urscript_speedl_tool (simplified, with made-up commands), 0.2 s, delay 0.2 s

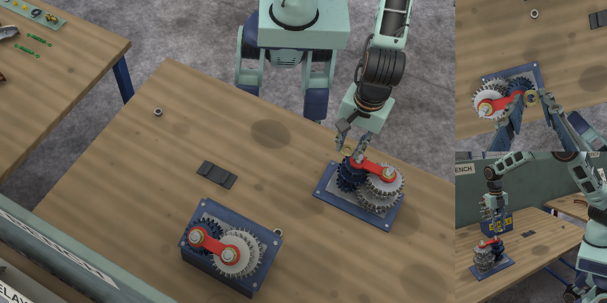R 288 918 579, 0 100 0, -86 0 51, 30. Base. Camera 1131, 0 85 52, 100 0 0

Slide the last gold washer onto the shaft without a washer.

speedl(in_tool([-0.013, -0.031, 0.005, 0.00, 0.00, 0.00]), a=5)
rq_move(217)
set_base([0.000, 0.000, 0.00])
